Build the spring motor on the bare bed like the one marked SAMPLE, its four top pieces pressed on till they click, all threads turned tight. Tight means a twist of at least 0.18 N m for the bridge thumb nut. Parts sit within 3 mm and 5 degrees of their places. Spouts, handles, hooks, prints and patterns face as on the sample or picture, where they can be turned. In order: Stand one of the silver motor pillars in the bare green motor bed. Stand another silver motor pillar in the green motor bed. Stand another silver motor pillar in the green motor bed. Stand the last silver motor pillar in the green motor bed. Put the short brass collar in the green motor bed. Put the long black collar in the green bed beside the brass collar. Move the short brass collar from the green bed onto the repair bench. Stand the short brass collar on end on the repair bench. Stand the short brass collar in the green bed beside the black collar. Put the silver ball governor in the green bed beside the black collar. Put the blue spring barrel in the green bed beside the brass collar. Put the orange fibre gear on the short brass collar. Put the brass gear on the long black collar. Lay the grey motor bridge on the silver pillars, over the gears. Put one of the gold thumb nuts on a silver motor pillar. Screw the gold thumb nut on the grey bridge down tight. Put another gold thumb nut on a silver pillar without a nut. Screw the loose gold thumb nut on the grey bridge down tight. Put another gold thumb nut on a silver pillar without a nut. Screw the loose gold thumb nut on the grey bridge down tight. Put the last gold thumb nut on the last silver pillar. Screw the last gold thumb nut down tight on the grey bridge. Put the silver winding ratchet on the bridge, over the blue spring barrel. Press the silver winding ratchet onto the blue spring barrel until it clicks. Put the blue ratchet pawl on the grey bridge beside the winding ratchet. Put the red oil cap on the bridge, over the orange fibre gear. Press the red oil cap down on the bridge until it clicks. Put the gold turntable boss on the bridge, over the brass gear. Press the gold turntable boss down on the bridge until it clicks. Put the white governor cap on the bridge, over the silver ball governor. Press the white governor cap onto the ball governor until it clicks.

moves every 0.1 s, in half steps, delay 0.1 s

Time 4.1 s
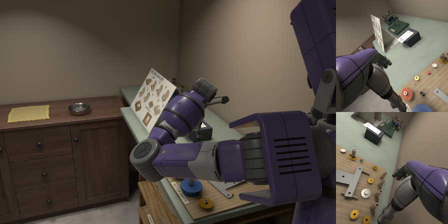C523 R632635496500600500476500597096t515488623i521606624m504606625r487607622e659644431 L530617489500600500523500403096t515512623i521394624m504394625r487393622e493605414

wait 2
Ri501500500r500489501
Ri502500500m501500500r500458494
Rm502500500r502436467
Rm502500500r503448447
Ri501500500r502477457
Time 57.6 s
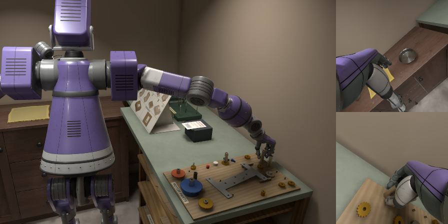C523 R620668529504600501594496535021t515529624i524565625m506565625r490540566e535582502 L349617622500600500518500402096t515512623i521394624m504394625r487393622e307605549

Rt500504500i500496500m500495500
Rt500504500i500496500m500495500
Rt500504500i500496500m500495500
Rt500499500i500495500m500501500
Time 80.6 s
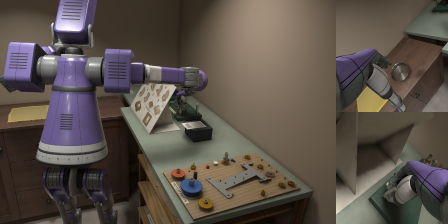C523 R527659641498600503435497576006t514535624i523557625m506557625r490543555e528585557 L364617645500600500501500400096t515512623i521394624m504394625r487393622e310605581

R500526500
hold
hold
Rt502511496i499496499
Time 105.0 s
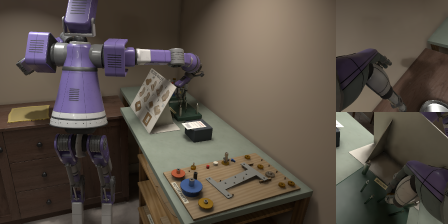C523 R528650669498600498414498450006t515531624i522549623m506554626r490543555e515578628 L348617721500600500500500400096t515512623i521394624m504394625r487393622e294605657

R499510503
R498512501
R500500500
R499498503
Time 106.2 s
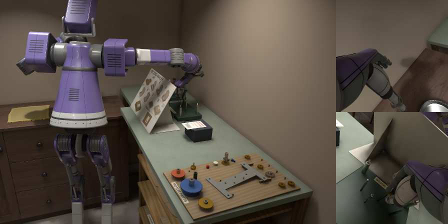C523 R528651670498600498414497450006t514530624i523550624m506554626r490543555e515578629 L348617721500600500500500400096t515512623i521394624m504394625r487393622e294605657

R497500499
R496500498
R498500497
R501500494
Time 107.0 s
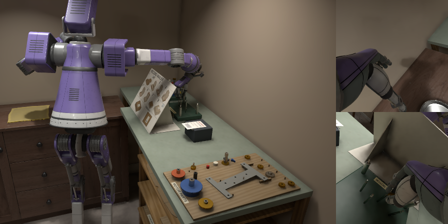C523 R528651669498600499414498450006t513530624i523550624m506554626r490543556e515578628 L348617721500600500500500400096t515512623i521394624m504394625r487393622e294605657

Ri499499499
Rt501511497i499498499r500500499
hold
hold
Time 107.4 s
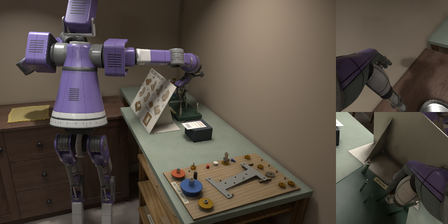C523 R528651669498600499414498450006t514531624i522550624m506555626r490543556e515578628 L348617721500600500500500400096t515512623i521394624m504394625r487393622e294605657

R502504499
R501508497
R501510497
hold
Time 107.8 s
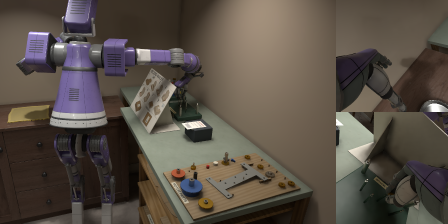C523 R528651670498600499414498450006t514531624i522549624m506554626r490543555e515578628 L348617721500600500500500400096t515512623i521394624m504394625r487393622e294605657

hold
hold
R502518499
R502532499
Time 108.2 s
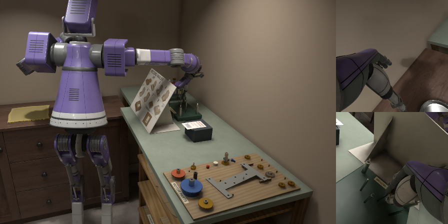C523 R528652669498600499414498450006t514531624i522550624m506555626r490543555e515578628 L348617721500600500500500400096t515512623i521394624m504394625r487393622e294605657

R502540499
R502540499
R502540499
R502540499
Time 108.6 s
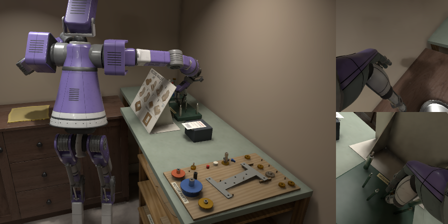C523 R528658669498600499414497450006t514531624i523550624m506555626r490543555e513581631 L348617721500600500500500400096t515512623i521394624m504394625r487393622e294605657

R502538499
R502534499
R501520497
hold
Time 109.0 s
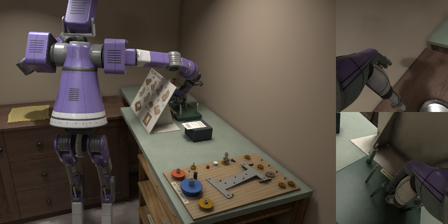C523 R528666669498600499414498450006t514531624i523551624m506555626r490543555e512585634 L348617721500600500500500400096t515512623i521394624m504394625r487393622e294605657

hold
Rt501508498m500493497
R502502499t500503500i500499500m500498499
Rt500499500i500501500m500501500
Rt500499500i500502500m500501500
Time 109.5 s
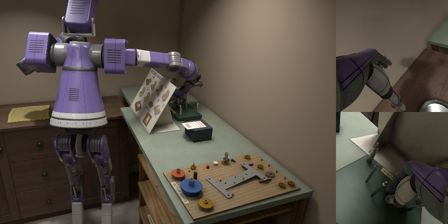C523 R528667669498600499414498450007t514530625i523551624m506555627r490543555e512585635 L348617721500600500500500400096t515512623i521394624m504394625r487393622e294605657

Rt500498500i500502500m500502500
Rt500498500i500503500m500502500
Rt501495499i500508500m499507499r500499502
Rt501497500i501510501m500508499r500499505
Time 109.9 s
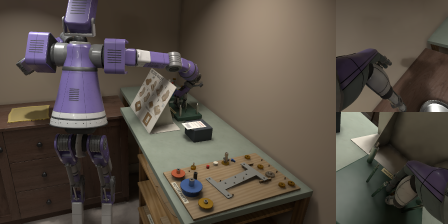C523 R528667669498600499414498450011t514528625i523552624m506557627r490543555e512585635 L348617721500600500500500400096t515512623i521394624m504394625r487393622e294605657

Rt501500500i501509501r500497506
Rt500503500r500498507
R500496500i500503500r500499505
R500478500t500502500r500500504
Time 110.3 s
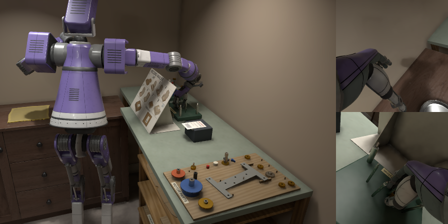C523 R528667669498600499414498450022t515527624i524563625m506565626r490540562e512585635 L348617721500600500500500400096t515512623i521394624m504394625r487393622e294605657

R500454500i500501500
R505422492
R513404483500504500500
R520422471500522500500
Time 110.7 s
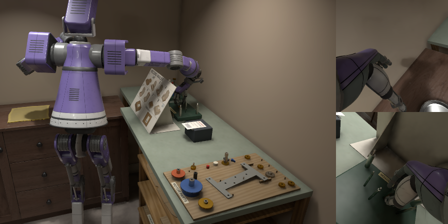C523 R528658669498600499414498450021t515528624i523565625m506565626r490540566e514581630 L348617721500600500500500400096t515512623i521394624m504394625r487393622e294605657

R526450463500542500500
R530478458500554500500
R535490453500560500500
R536498448500562500500
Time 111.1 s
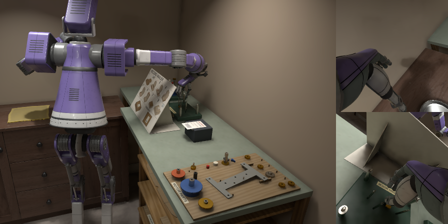C523 R533646662498600500404498472021t515529624i524565625m506565626r490540566e517578617 L348617721500600500500500400096t515512623i521394624m504394625r487393622e294605657

R540504443500562500500
R541508444501560502500e500506432 Le500500500
R543508443501560502500
R541508444500560500500
